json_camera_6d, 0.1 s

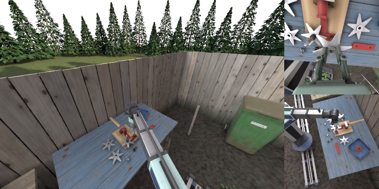R -76 303 873, 0 88 47, 56 -39 73, 25. Base. Camera 840, 0 -88 -48
{"arm": {"position": [-0.076, 0.303, 0.873], "rotation": [-0.826, -0.269, 0.495, 0.564, -0.391, 0.727], "gripper": 0.025}, "base": [0.000, 0.000, 0.000]}

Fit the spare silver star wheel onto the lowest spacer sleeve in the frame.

{"arm": {"position": [-0.076, 0.320, 0.883], "rotation": [-0.826, -0.269, 0.495, 0.564, -0.392, 0.727], "gripper": 0.000}, "base": [0.000, 0.000, 0.000]}
